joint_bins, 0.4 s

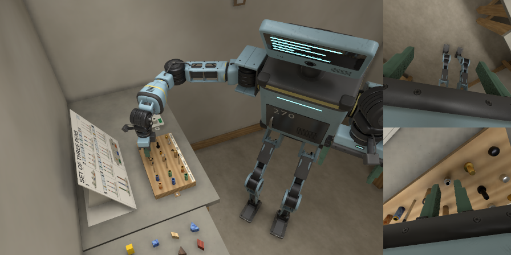R joints 104 73 -86 85 -93 83 -110, 487 -528 71, 0 0 -100, -85 -53 0, 25. L joints 142 34 -79 87 -68 116 -120, 483 193 412, 0 0 -100, 0 -100 0, 110. Torso joints 411. Base. Camera 1069 91 988, -61 -40 -68, -53 85 -2

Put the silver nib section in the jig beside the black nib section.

119 125 126 124 126 117 127 57 128 128 128 128 128 128 128 255 128 128 128 128
